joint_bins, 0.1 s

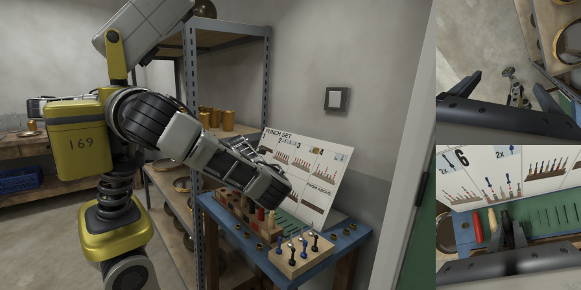R joints 52 20 -72 97 33 -88 -109, 484 -46 76, 41 0 -91, -4 -100 -2, 20. L joints 94 139 -106 134 -101 83 -133, 120 471 144, 0 0 -100, 78 -63 0, 110. Torso joints 485. Base. Camera -79 -628 482, 54 80 -28, 83 -56 -2

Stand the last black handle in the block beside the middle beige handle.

126 132 123 141 113 129 135 0 128 128 128 128 128 128 128 255 128 128 128 128
